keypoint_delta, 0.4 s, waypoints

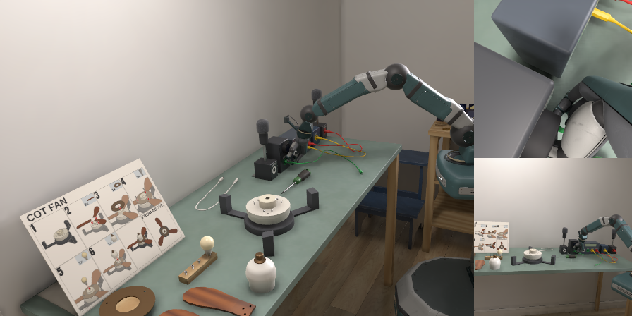R 153 713 1689, -66 67 -34, 42 70 58, 0, tips 16 36 106, 19 55 108, 6 45 63. Base. Camera 746, -4 37 93, 100 10 0

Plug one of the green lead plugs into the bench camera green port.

R494499502500499501500499501t504523484i505478482m500500500 B500500500
